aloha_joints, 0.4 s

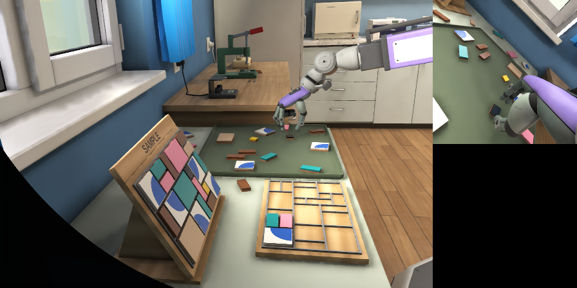R joints 18 78 43 17 -44 -29, 649 -136 824, 0 0 -100, 100 5 0, 33, tips 15 24 122, 24 72 123, 7 72 123, -9 31 78, -19 32 71. Torso joints 630. Base. Camera 777 1093 1205, 9 -94 -33, -100 -8 -4
[0.309, 1.368, 0.043, 0.304, -0.776, -0.509, 0.36, 0.015, 0.024, 0.122, 0.024, 0.072, 0.123, 0.007, 0.072, 0.123, -0.009, 0.031, 0.078, -0.019, 0.032, 0.071, 0.630, 0.000, 0.000, 0.000]

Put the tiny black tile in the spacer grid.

[0.308, 1.352, 0.045, 0.305, -0.760, -0.513, 0.35, 0.015, 0.023, 0.122, 0.024, 0.071, 0.123, 0.006, 0.072, 0.123, -0.009, 0.031, 0.077, -0.018, 0.032, 0.071, 0.630, 0.000, 0.000, 0.000]
